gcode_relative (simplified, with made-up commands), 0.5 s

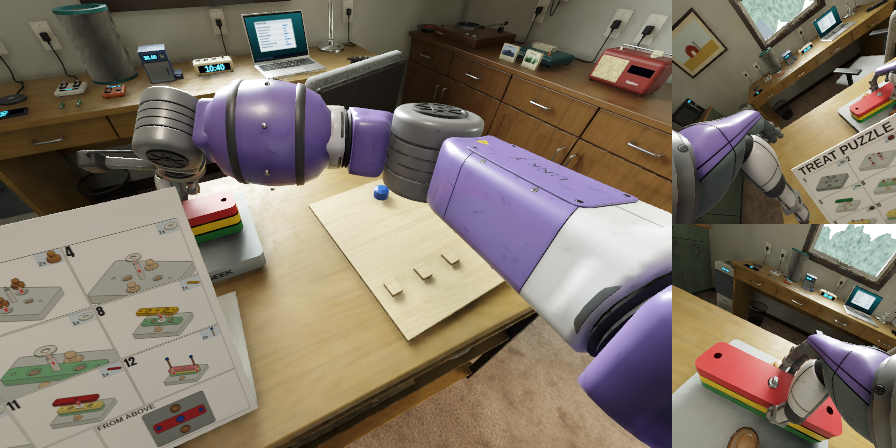R 629 42 101, 0 21 -98, 100 -5 -1, 52, tips 16 12 125, 24 79 126, 7 79 125, -10 43 56. L 453 398 347, 0 0 -100, -100 0 0, 96, tips 15 12 123, 21 -106 124, 4 -106 125, -13 -107 122. Base. Head -27 45. Camera 179 -37 439, 62 -32 -71, -46 -89 0

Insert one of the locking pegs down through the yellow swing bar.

T1 G91 G1 X2.5 Y-2.9 Z25.6 A0.0 B0.0 C0.0 S63.0
T1 M100 (thumb) 0.2 -5.8 0.1
T1 M100 (index) 0.1 5.6 0.2
T1 M100 (middle) 0.1 5.5 0.1
T1 M100 (ring) 0.0 -2.9 6.9
